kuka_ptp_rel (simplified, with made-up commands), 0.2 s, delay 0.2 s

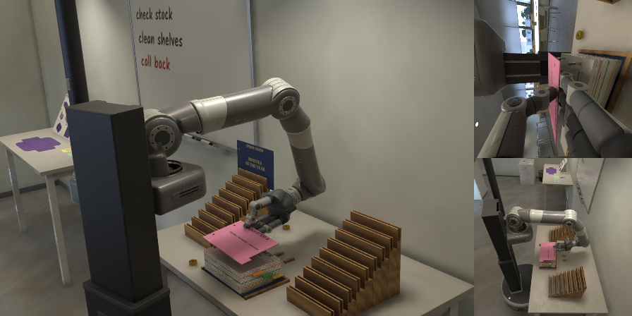R joints 24 78 17 81 -51 121 -28, 364 -49 138, -93 25 -27, 26 -7 -96, 0, tips 0 -3 170, 30 15 190, 0 15 190, -30 16 190. Torso joints 921. Base. Camera -889 -1152 861, 71 64 -28, 66 -75 -6

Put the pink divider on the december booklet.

PTP_REL {A1 -1.35, A2 1.86, A3 -0.70, A4 -2.20, A5 -1.35, A6 2.09, A7 -0.84}
